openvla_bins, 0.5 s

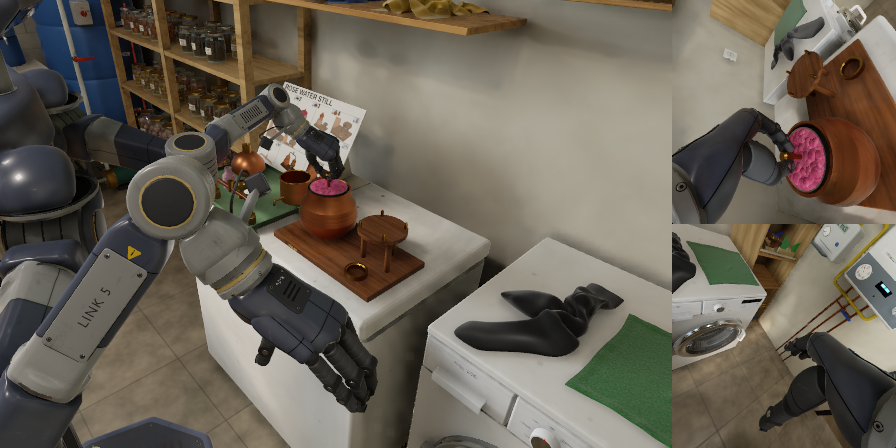R -25 157 497, 1 84 55, 96 15 -25, 96, tips 15 -12 123, 21 106 124, 4 106 125, -13 107 122, -28 104 102. L -21 -127 1203, 18 63 76, -90 -21 39, 10, tips 12 -32 124, 22 -54 124, 10 -60 125, -10 -43 56, -22 -42 51. Base. Camera 712, 2 -85 -53

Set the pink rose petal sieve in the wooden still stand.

128 128 128 128 128 128 255 128 128 128 128 128 128 128 128 128 128 128 128 128 128 128 127 136 133 128 128 128 1 130 127 128 128 126 129 128 128 128 128 128 128 128 128 128 128 128 128
